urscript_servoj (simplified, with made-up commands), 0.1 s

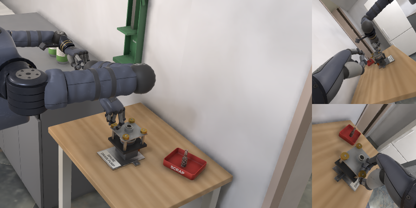R joints 90 14 -110 103 76 -106 167, 458 -92 132, 1 1 -100, 23 -97 0, 16, tips 14 31 124, 24 63 125, 5 62 125, -10 43 56, -22 42 51. L joints 40 57 -44 83 142 -72 -88, 501 223 198, 3 -64 -77, -3 77 -64, 0, tips 32 -78 95, 29 -109 121, 6 -40 64, -10 -38 59, -22 -37 55. Torso joints 789. Camera -303 -1082 958, 61 62 -50, 76 -64 12
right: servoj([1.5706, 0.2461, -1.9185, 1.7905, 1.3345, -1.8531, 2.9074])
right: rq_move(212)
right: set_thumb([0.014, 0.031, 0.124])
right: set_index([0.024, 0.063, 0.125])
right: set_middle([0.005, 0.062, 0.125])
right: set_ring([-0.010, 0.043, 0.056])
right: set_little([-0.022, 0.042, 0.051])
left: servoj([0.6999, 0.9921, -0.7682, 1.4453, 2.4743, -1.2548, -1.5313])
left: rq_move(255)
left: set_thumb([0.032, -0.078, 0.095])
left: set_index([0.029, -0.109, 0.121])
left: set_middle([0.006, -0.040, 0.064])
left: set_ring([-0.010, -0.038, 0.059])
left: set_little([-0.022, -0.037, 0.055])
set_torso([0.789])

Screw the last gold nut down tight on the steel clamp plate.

right: servoj([1.5743, 0.2386, -1.9145, 1.7784, 1.3514, -1.8642, 2.9100])
right: rq_move(252)
right: set_thumb([0.019, 0.051, 0.117])
right: set_index([0.022, 0.052, 0.122])
right: set_middle([0.005, 0.053, 0.121])
right: set_little([-0.021, 0.042, 0.051])
left: servoj([0.7035, 0.9946, -0.7665, 1.4481, 2.4761, -1.2551, -1.5270])
left: set_thumb([0.033, -0.079, 0.094])
left: set_index([0.029, -0.110, 0.122])
left: set_little([-0.021, -0.037, 0.055])
set_torso([0.788])
